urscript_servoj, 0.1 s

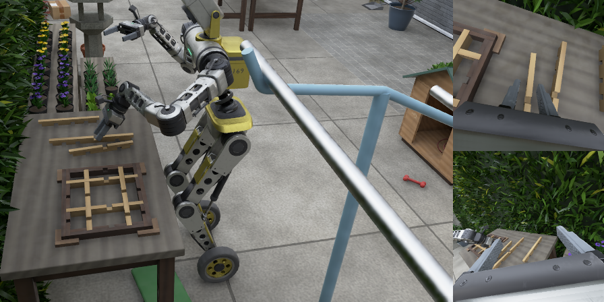R joints -13 37 46 135 -81 60 -23, 380 -297 301, 79 61 -7, 60 -80 -6, 110. L joints 72 46 -87 118 -140 80 80, 490 163 83, 58 4 -81, 7 -100 0, 34. Torso joints 383. Base. Camera 512 1780 1047, -26 -80 -54, -96 27 8
servoj([-0.2228, 0.6440, 0.7993, 2.3589, -1.4083, 1.0550, -0.4095]) # right
rq_move(0) # right
servoj([1.2608, 0.8026, -1.5122, 2.0568, -2.4507, 1.3909, 1.3892]) # left
rq_move(176) # left
set_torso([0.383])
set_base([0.000, 0.000, 0.0000])

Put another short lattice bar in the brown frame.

servoj([-0.2225, 0.6439, 0.7993, 2.3586, -1.4071, 1.0552, -0.4106]) # right
servoj([1.2563, 0.7443, -1.5053, 2.0318, -2.4668, 1.4513, 1.4621]) # left
set_base([0.000, 0.000, 0.0003])
